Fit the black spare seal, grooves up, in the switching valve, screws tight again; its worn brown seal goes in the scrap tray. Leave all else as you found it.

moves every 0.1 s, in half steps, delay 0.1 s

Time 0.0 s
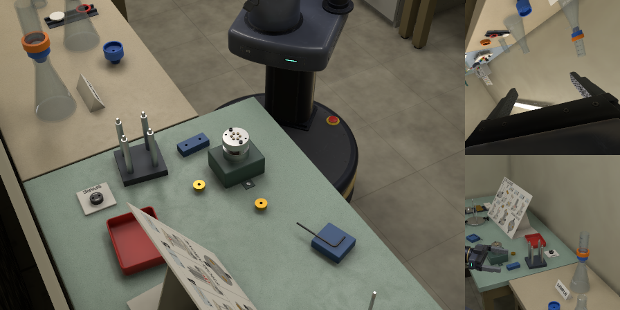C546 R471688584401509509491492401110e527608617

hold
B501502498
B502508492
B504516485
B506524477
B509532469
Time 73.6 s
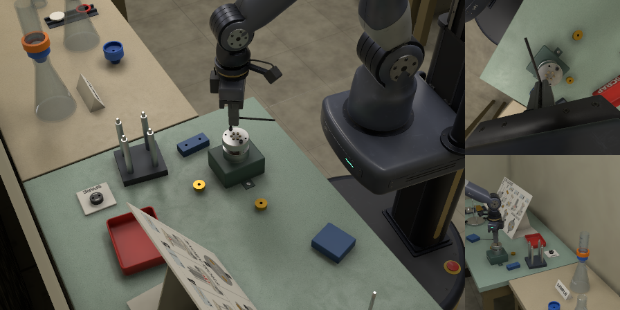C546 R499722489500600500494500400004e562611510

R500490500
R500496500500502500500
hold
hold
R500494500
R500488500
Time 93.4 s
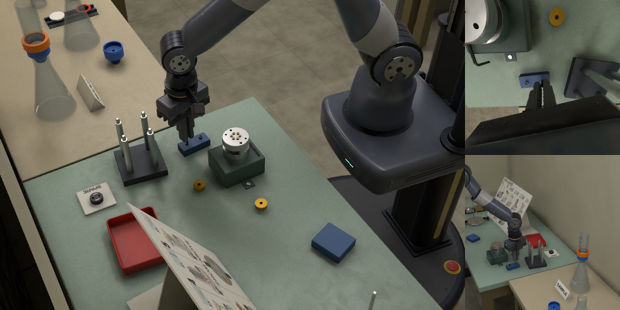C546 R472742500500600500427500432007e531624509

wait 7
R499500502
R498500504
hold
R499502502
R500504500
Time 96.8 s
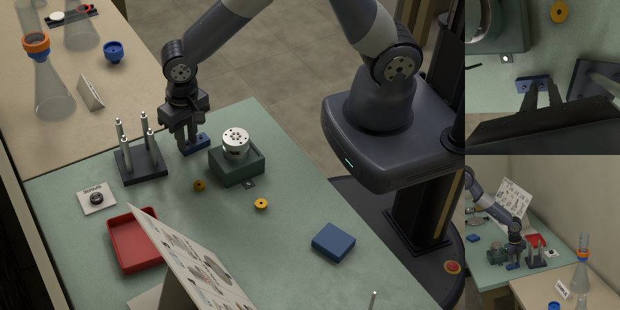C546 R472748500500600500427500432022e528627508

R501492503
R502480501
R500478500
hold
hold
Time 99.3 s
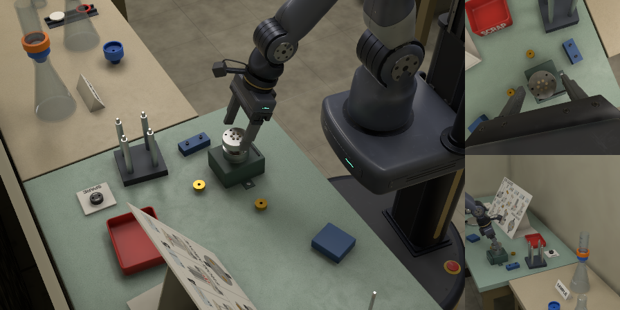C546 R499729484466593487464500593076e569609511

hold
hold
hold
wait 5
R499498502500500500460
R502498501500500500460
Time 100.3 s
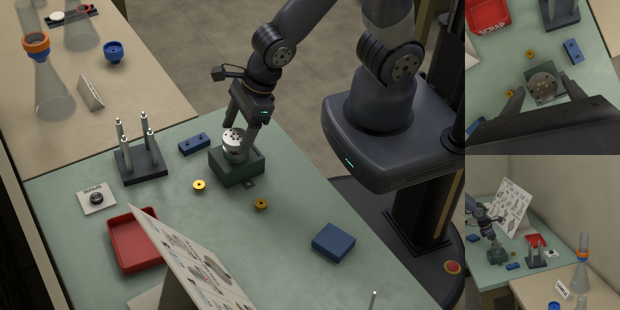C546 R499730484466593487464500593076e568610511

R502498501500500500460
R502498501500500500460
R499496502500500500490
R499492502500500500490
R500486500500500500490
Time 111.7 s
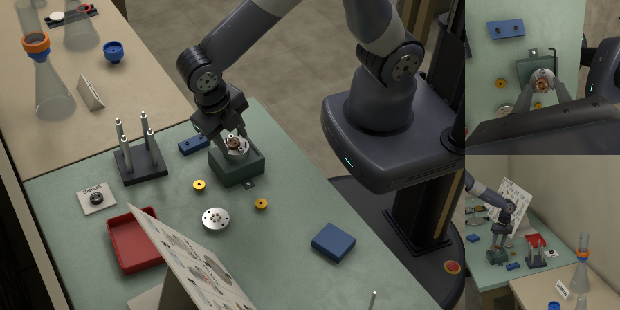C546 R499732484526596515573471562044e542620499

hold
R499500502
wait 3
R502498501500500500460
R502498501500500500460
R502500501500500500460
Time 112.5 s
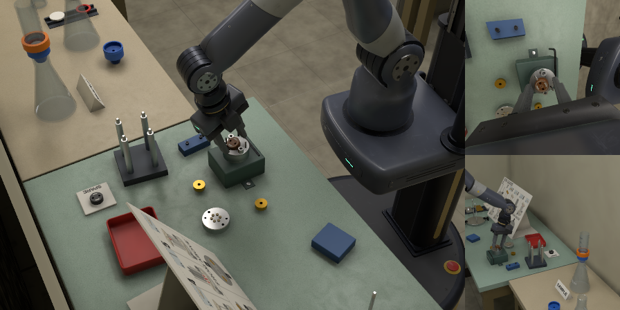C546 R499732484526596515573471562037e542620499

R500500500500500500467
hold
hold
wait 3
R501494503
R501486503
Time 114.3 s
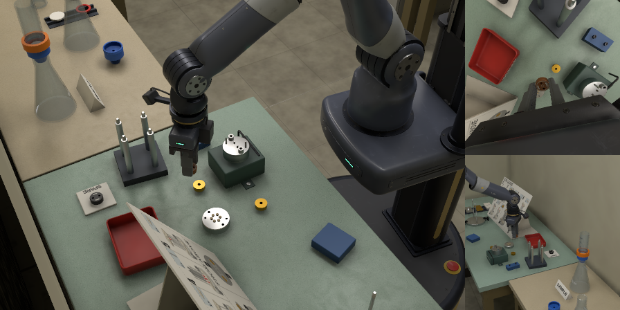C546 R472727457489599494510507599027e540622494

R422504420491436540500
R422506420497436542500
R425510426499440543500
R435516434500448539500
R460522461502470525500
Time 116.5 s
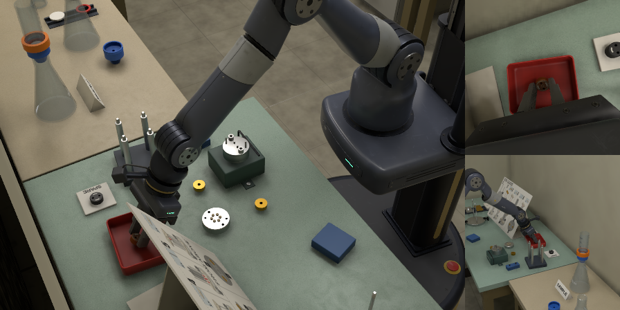C546 R450749435459588476449500586027e525639481

hold
hold
hold
hold
hold
R499494502
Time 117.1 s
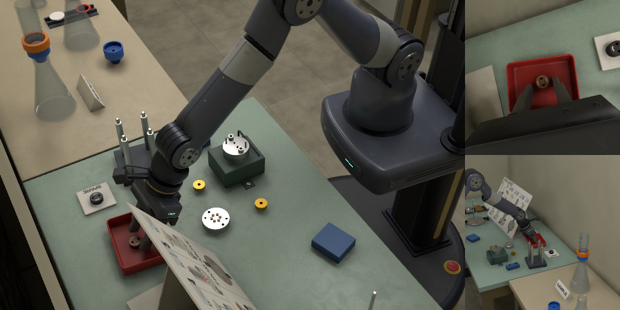C546 R450749435459588476449500586042e525639481

R499480502
R501464503500502500500
R497448507494516493500
R489444515489534486500
R483458523484554478500
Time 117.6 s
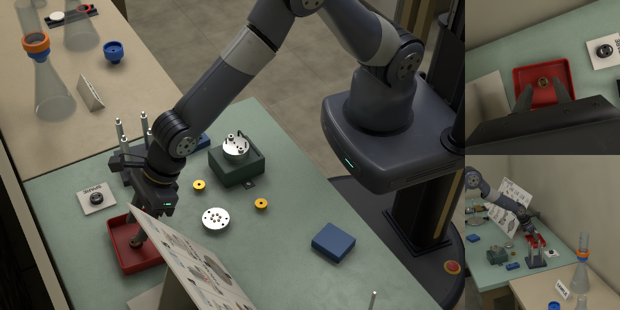C546 R449741436460589477457504590042e527636482

R480480526480568471500
R477490527478574471500
R476492531480576471500
R478492530481578474500
R478492530484578476500
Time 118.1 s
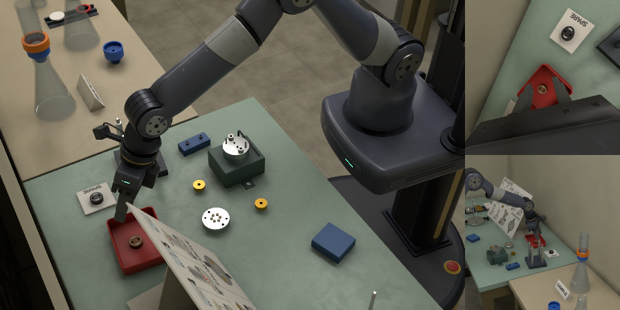C546 R443736443470594483524525594042e524637486

R478492530485578474500
R478490530486578477500
R478490530490580478500
R479490528492578479500
R476492529494580480500
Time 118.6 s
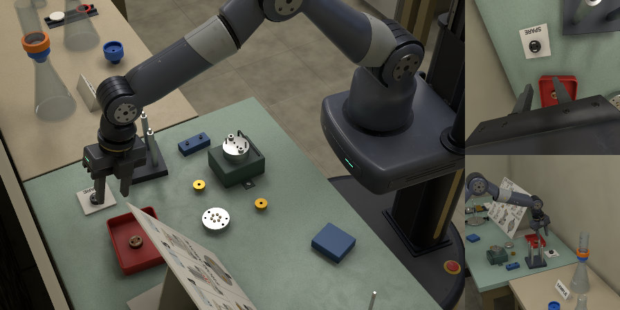C546 R437734450481598489585522547042e518641488

R476492529495582481500
R478492530496582483500
R478492530498582484500
R478490530500584485500
R478494530502582486500
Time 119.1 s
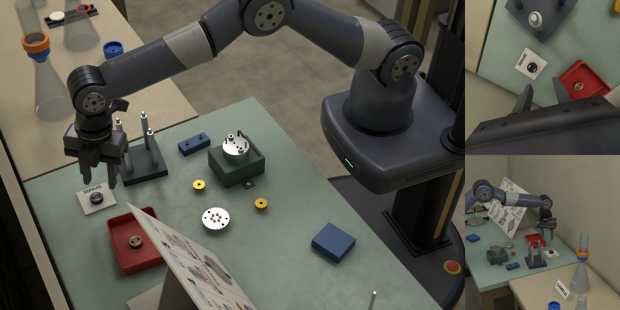C546 R429732459494600496593504464042e510652489

R482508527503570488500
R487524520504558491500
R493530512502534495500
R498526505
R500514500
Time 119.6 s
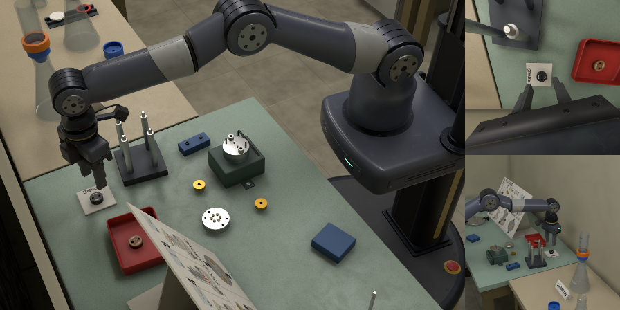C546 R426738463501600500570499429042e504662490

R500504500
R502500501
hold
hold
hold
R497522501500502500500
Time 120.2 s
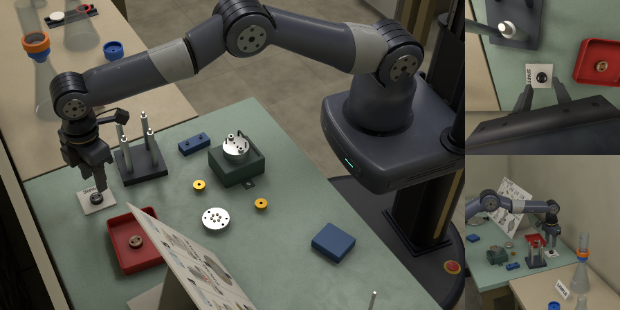C546 R426738463500600500570500429042e504662490

R494544499500504500500
R496550500500504500500
R498538499
R500528500
R502518501
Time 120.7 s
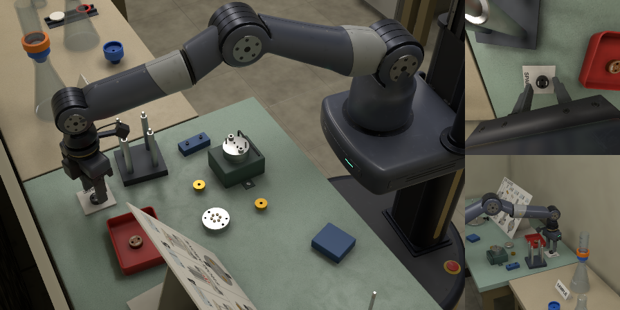C546 R425748463501600500569500427042e502667489

R501508503
hold
hold
R502500501
hold
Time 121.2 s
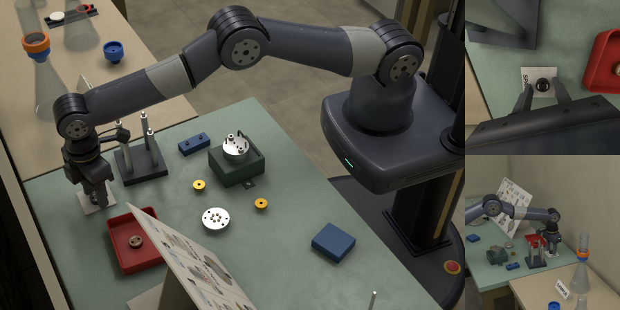C546 R425751463500600500569500427042e501669489

R502498501
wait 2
R502498501500502500492
hold
R502498501500500500492
R502498501499500502492
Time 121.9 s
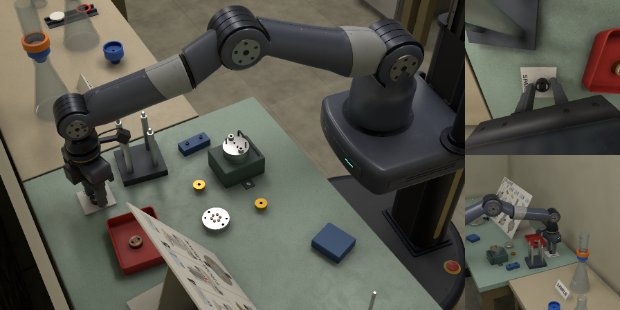C546 R425751463500600500568500427034e501668489

R500498500499500502492
R500498500500500500492
R502500501
R502500501500500500492
hold
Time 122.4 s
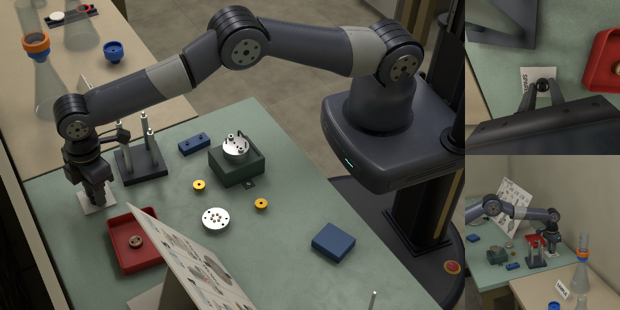C546 R425751463500600500568500427027e502668489

hold
hold
R501480503
R507460503500496500500
R528440510500482500500
R554430517500466500500
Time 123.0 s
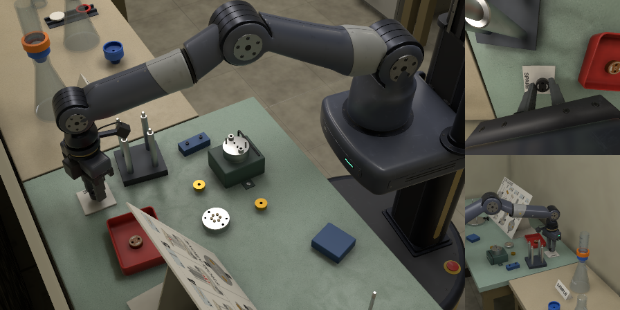C546 R427743464500600500572500431027e504661490

R575428522500454500500
R589432526500446500500
R595444528500444500500
R600454531500440500500
R606468531501434498500
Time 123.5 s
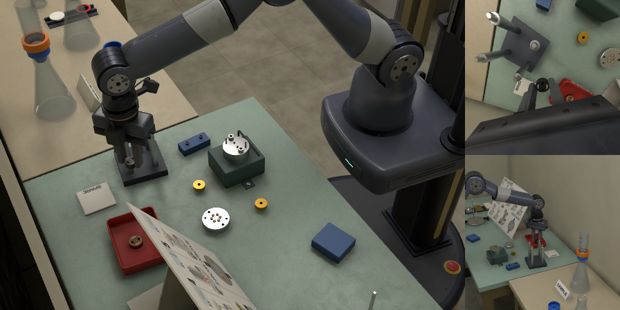C546 R451727470499600500597501475027e524633496

R610482533501432498500
R610492533501434498500
R612496534500432500500
R610496533500432500500
R610494533501432498500
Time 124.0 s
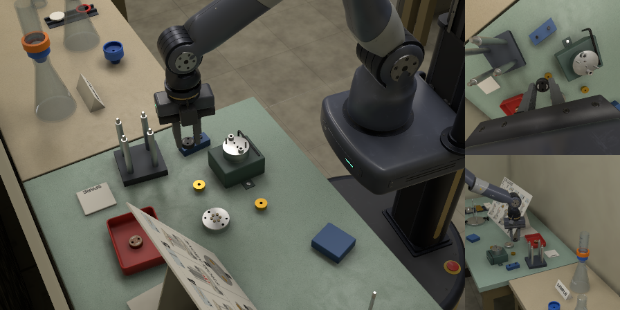C546 R482725479499600500592501539027e546617503

R604496532501438498500
R590504528501444498500
R556514518501464498500
R519522506
R502518501
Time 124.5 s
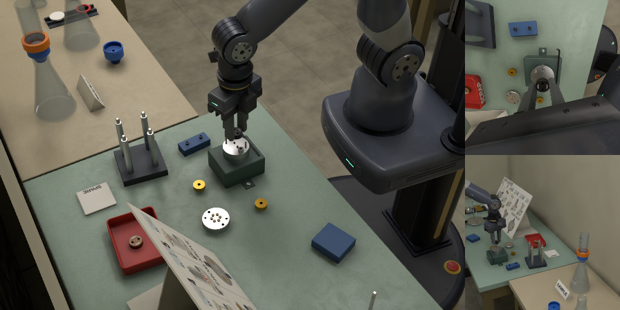C546 R500727485500600500570500572027e558612507

hold
hold
hold
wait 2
R499514502
R499526502499502502500
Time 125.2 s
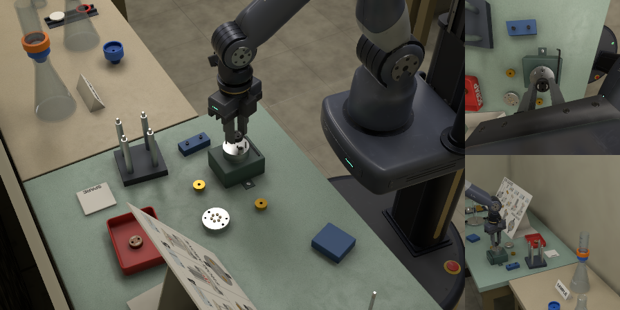C546 R500729485500600500570500572027e557613506

R499524502
R499516502
R499510502
R502508501
R502504501
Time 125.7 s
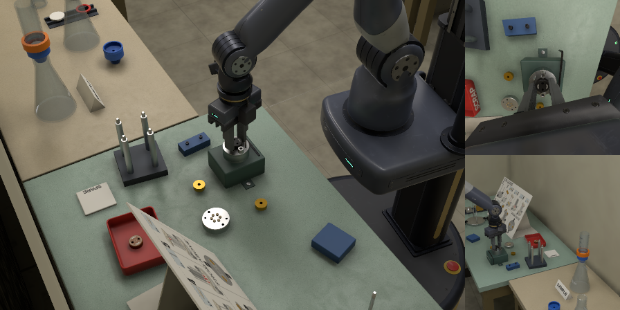C546 R500734485499600500570500571027e554614505

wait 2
R502502501500500500540
R502502501500500500540
R500502500500500500540
R499498502500500500538
hold
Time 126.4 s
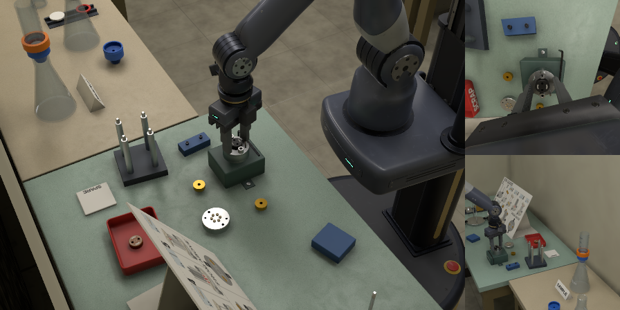C546 R500734485499600500570500571047e553614505

hold
hold
hold
hold
hold
R502490501
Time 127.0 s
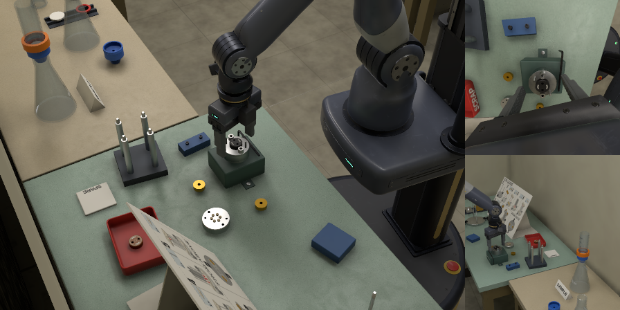C546 R500734485499600500570500571076e554614505

R502472501
R499456487498484504500
R494448465493456510500
R492456444493434516500
R489472434493422521500
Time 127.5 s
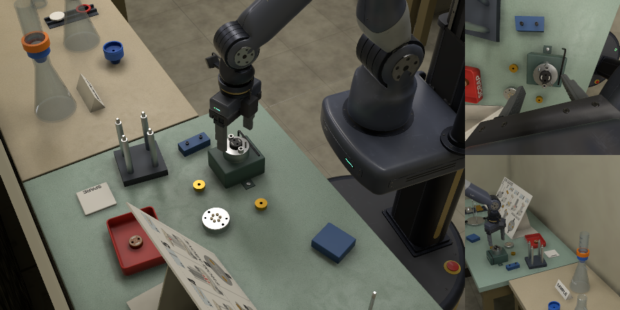C546 R499726481496600498559504581076e560612507

R489490430496418524500
R487506429500418526500
R489522430502418529500
R489540430503418532500
R488552438505428528500
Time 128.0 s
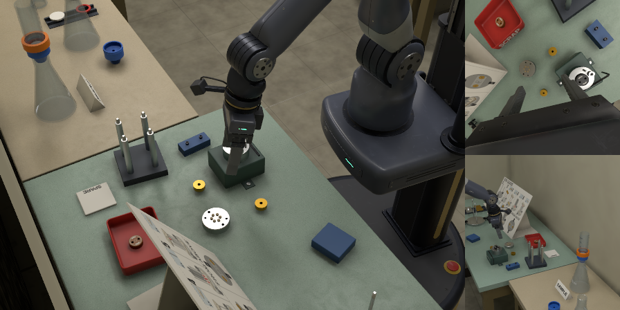C546 R496725460477596485476509597076e560612501

R485560450506446522500
R487556466503468514500
R490542483
R493522495499498502500
R496510500
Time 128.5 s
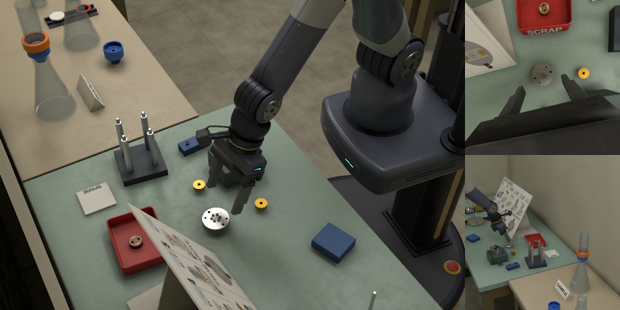C546 R492739449470593479443500582076e550618492

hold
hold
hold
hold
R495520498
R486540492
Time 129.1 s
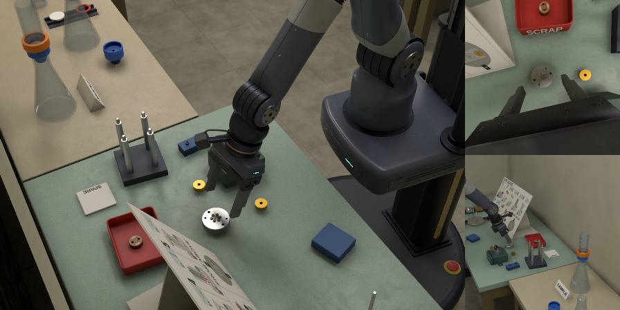C546 R492740449469593479443500582076e550618492

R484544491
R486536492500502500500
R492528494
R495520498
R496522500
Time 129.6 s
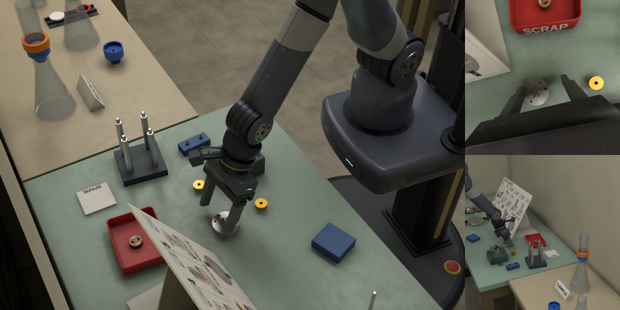C546 R489748447470593478443501582076e542623486

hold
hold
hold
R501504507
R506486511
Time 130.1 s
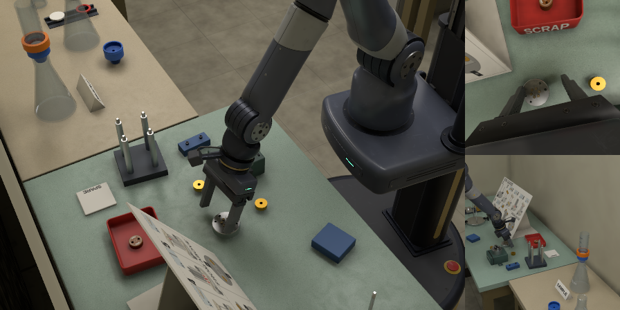C546 R489749446471593477443503582077e542624487

R509468515
R511456514
R513464510
R508474506
R505484504
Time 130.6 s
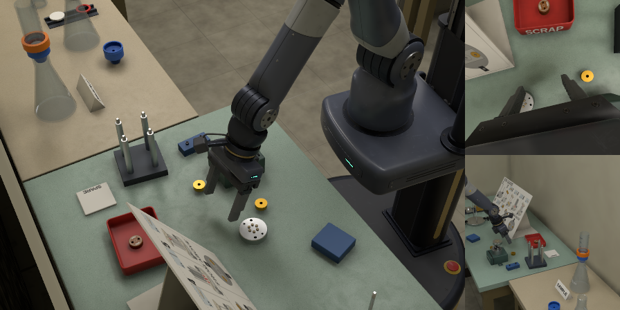C546 R492740449470593479444500583076e549618491

hold
hold
hold
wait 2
R523498493500518500500
R546498481501536498500
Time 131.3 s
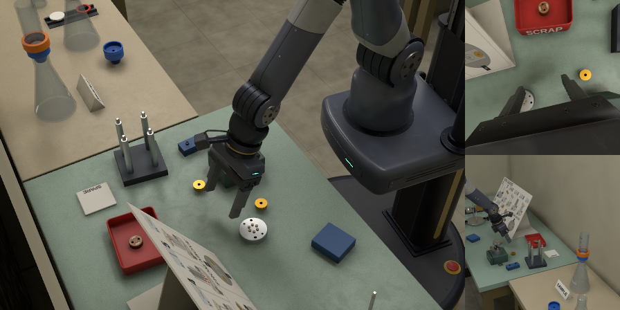C546 R494740448469593481448500586076e551618491

R559500475501546498500
R562500473500552500500
R562498473500552500500
R548498480499540502500
R534500487499528502500
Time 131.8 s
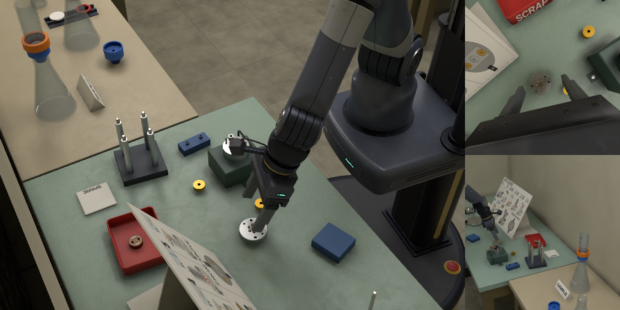C546 R508740442464593495486499599076e558617485

R518500495498516499500
R504500500498506499500
hold
R502500501
hold
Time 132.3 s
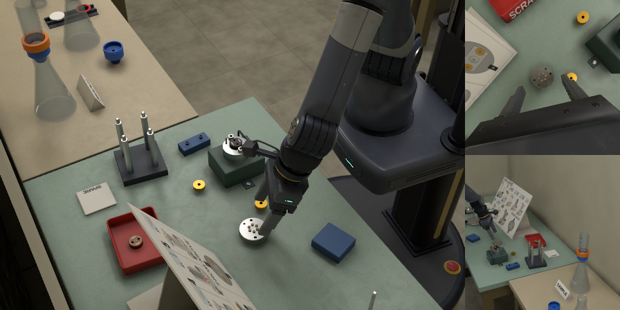C546 R511740440463593499496500600076e560618483

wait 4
R499500502
hold
hold
R490520502
R482538501
R482542501
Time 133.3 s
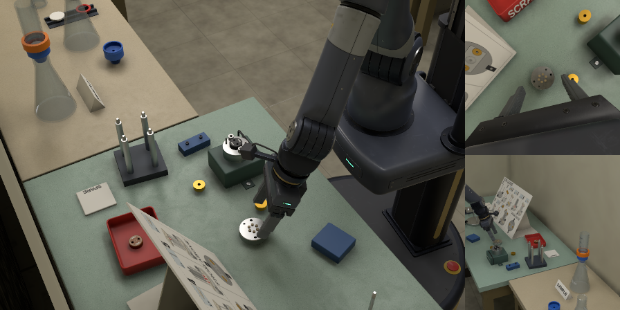C546 R509744440463593499496500600076e557620480

R487536501
R490528502
R492518503
R495508502
hold
